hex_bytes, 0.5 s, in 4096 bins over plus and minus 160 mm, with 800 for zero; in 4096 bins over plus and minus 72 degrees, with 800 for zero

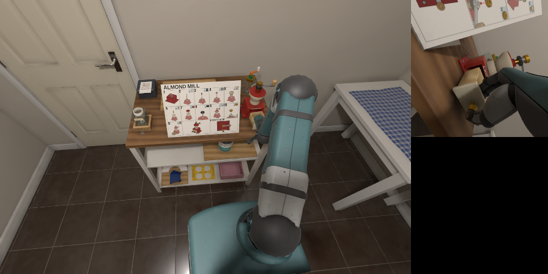R 325 806 654, 44 83 34, -19 -29 94, 29, tips 16 24 124, 25 66 126, 6 69 125. Base. Head -7 55. Camera 1707, 0 82 58, 100 0 0

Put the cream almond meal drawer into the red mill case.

8088CE83882782E803DBE800800800800800800800800800800800800800800
